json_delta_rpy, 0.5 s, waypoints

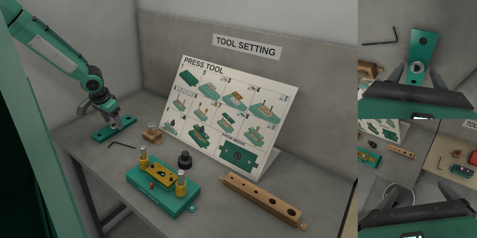R 452 -153 300, 29 31 -91, 73 -69 0, 110. L 361 662 34, 22 6 -97, -29 96 -1, 70. Base. Camera 150 -91 555, 47 68 -56, 82 -57 0

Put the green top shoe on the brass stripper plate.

{"right": {"position": {"x": 0.2, "y": 0.0, "z": 0.0}, "rotation": {"roll": 0.1, "pitch": 0.0, "yaw": 0.0}}, "left": {"position": {"x": 0.4, "y": -0.1, "z": -19.3}, "rotation": {"roll": 0.2, "pitch": 0.0, "yaw": 0.2}}, "base": {"forward": 0.0, "left": 0.1, "turn_left": 0.0}}
